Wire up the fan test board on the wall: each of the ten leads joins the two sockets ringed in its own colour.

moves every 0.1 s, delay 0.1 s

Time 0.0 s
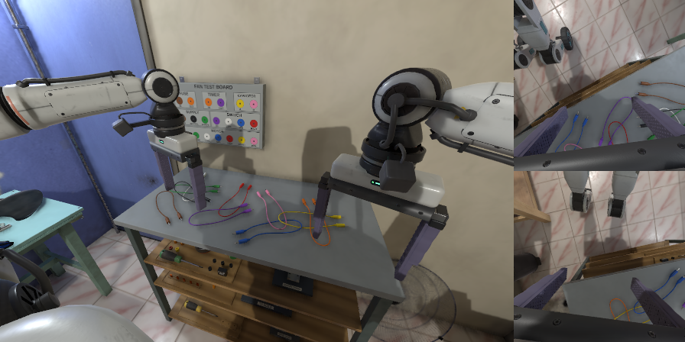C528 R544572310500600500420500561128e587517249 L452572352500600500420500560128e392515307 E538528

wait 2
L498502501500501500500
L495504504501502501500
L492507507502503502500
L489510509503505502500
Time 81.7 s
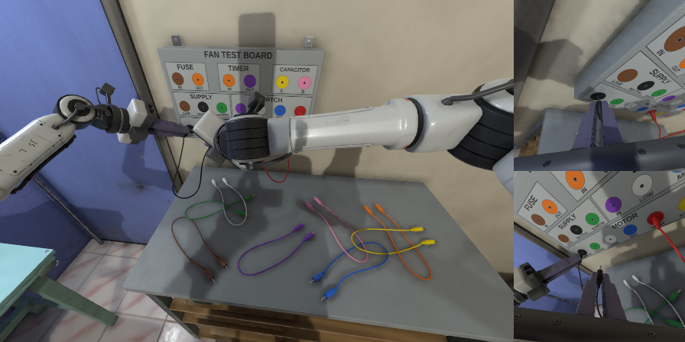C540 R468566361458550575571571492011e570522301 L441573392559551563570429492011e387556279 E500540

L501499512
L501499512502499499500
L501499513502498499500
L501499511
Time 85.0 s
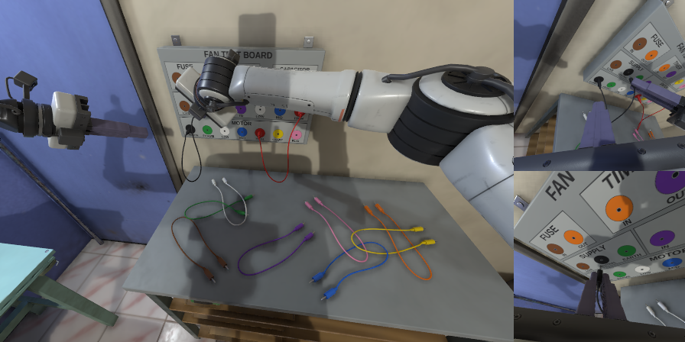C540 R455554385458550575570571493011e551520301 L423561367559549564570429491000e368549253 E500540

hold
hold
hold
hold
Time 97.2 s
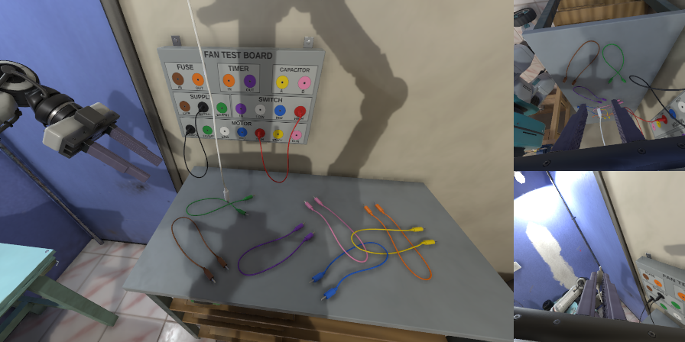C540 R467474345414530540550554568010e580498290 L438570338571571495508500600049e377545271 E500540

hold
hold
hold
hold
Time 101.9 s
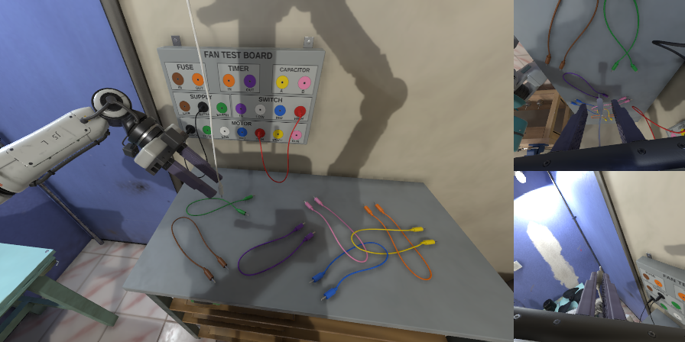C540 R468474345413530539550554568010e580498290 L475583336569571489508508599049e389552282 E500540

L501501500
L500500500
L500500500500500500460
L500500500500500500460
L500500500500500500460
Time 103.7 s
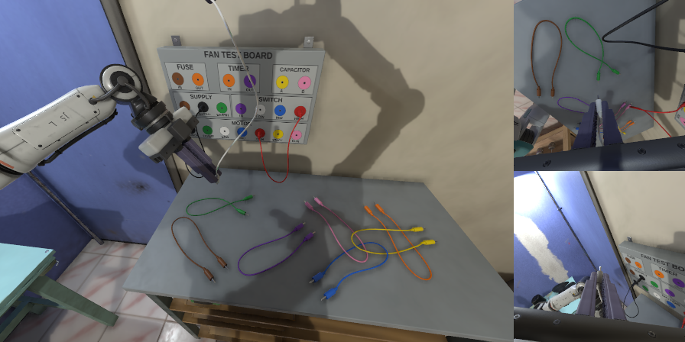C540 R481493347419537545558553562010e592504288 L473580343551586501536477591011e393545286 E500540

R531545504497507497500 L494489519523517513500
R531545505496508498500 L494488519524517513500
R531544504496509499500 L494488519524517513500
R531543504496510500500 L494488519523517513500
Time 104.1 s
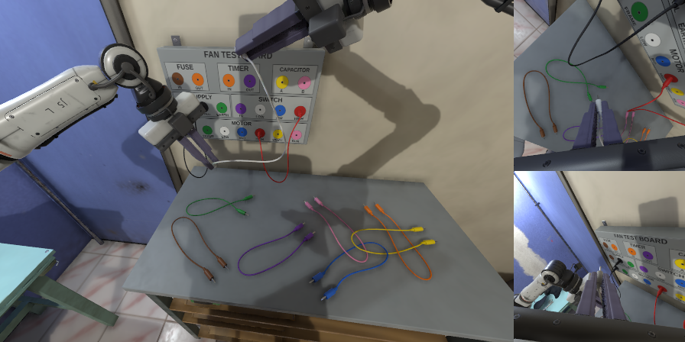C540 R494513349426542552566554552010e606511283 L470575352536591522564459565010e394540288 E500540

R531543505496511501500 L494487520523517513500
R531544505495512502500 L495487520523517513500
R531543505494512503500 L496486519524517513500
R531542505494513503500e517514484 L496485519524517513500
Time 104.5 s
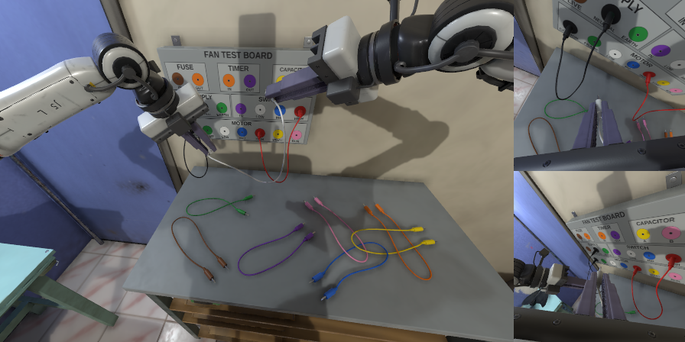C540 R508532351434544562573558536010e616519276 L467569360527585546585457530010e393537287 E500540

R530542504494514503500e515513485 L497488521522516512500e490498494
R530541504493515504500 L499492523520515511500
R530540505493515504500 L503502527516512508500
R528538504494514504500 L506514530510507505500
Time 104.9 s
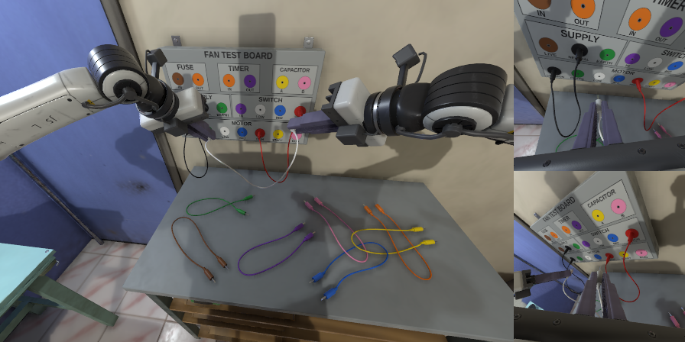C540 R524553353447547571574566511010e624528269 L467565372526570566596471493010e390537285 E500540

R523532503494513504500 L507518526505503502500
R519525503495511503500 L507515520
R514518502497508502500 L505513515500500500500
R510513501498505502500 L504510512
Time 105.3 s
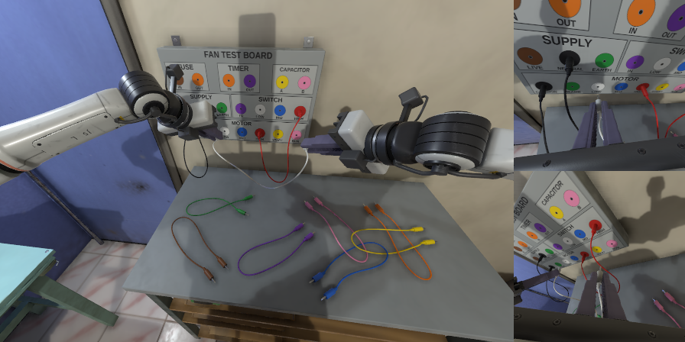C540 R532564354457549576571570495010e626534266 L470572382526568568596474489010e395541288 E500540

L502506507
R501501500499501500500
hold
R499500500 L500500499
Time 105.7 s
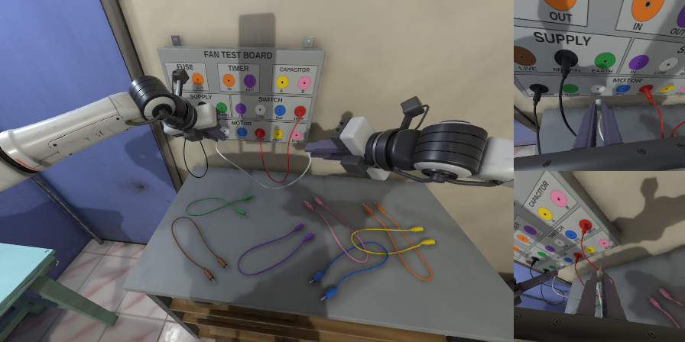C540 R534566354458550576570571492010e627534266 L470574383526568568596474489010e396542289 E500540

hold
L500500500
hold
hold
L501499503501500500500
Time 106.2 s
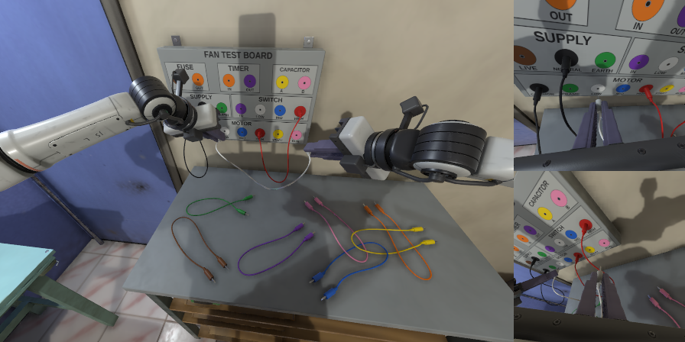C540 R533566354458550576570571492010e627534266 L470574383526568568596474489010e396542289 E500540

L502498507501499500500
L502498509
L501499508
L501500508501500500500
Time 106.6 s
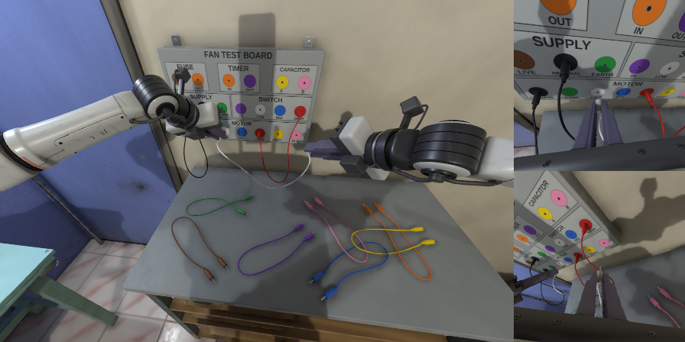C540 R533566354458550576570571492010e626534266 L471573386526568569596474490010e399541291 E500540

L501500509
L501500510
L501499510501499500500
L501499511
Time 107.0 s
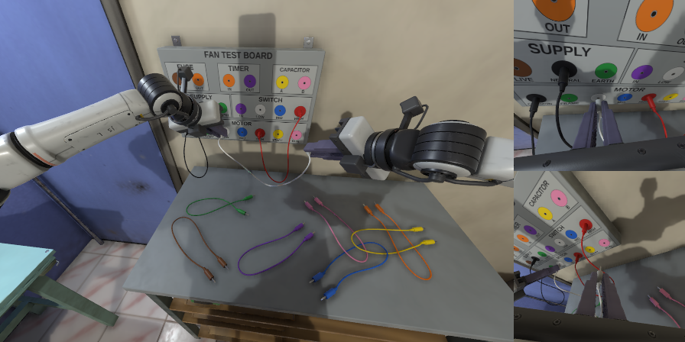C540 R533566354458550576570571492010e627534266 L471573390526568569596474490010e401541292 E500540

L501499512
L501499510
hold
L500499505
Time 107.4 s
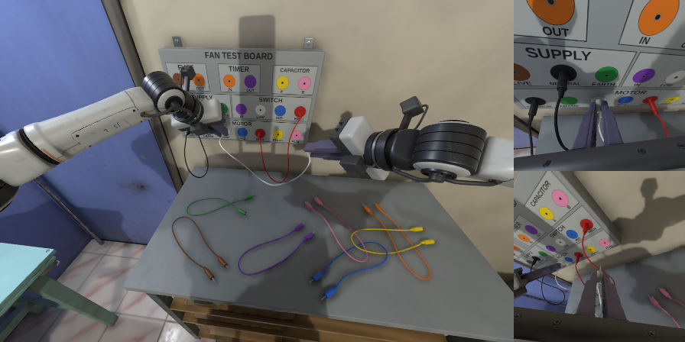C540 R533566354458550576570571492010e627534266 L472573391525569568596474490011e402541294 E500540

L499499499
L499499497501500500500
hold
hold
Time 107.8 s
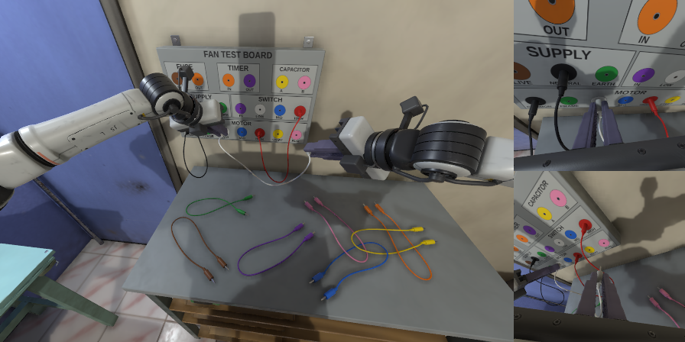C540 R533566354458550576570571492010e626534266 L471573390525567569596474490011e401541292 E500540

L500499498500500500515
hold
hold
hold
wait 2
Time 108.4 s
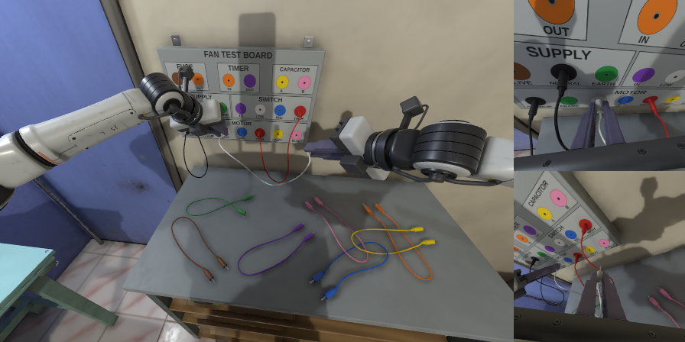C540 R533566354458550576570571492010e626534266 L471573390525567569596474490026e401541292 E500540

R498498501501500500500e498496502 L499499498
R492493504502500500500 L498494492
R484486507503500500500 L495487485
R475478512504500500500 L492482477
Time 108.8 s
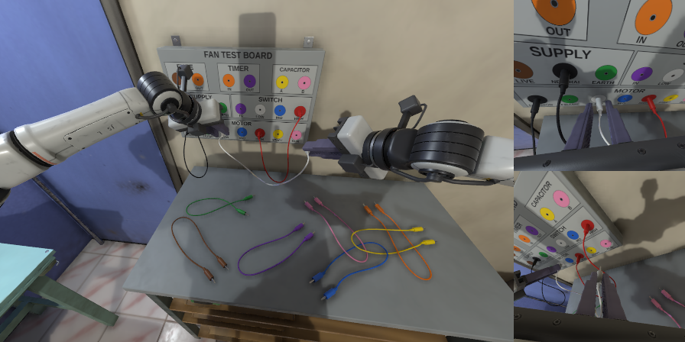C540 R531564355458549577570571493010e624533269 L471571387525567569596474490026e398540291 E500540

R467471516 L489477469e478487486
R459467520500501500500e466478536 L485474460
R457469524498500500500 L480479457499500500474
R461484529497500500500 L474490465
